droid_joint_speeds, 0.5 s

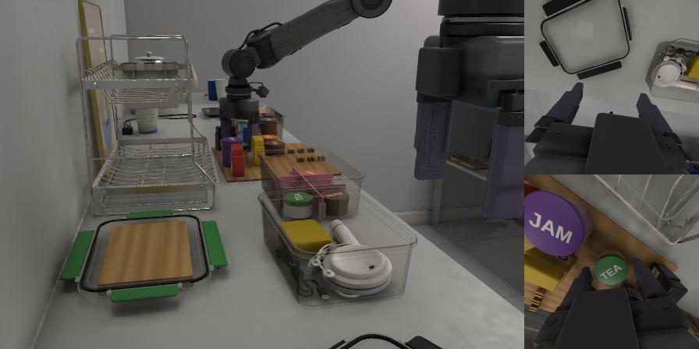R joints 19 18 11 46 -33 -65 -31, 473 -443 36, 0 0 -100, 69 -72 0, 72. L joints 3 3 20 98 8 -102 -29, 419 409 197, 0 0 -100, 0 -100 0, 94. Torso joints 757. Base. Camera 674 758 324, -20 -93 -29, -98 21 0

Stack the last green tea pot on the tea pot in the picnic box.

[0.00, 0.00, 0.00, 0.00, 0.00, 0.00, 0.00, 0.49, 0.00, 0.00, 0.00, 0.00, 0.00, 0.00, 0.00, 0.00, 0.000, 0.000, 0.000, 0.000]
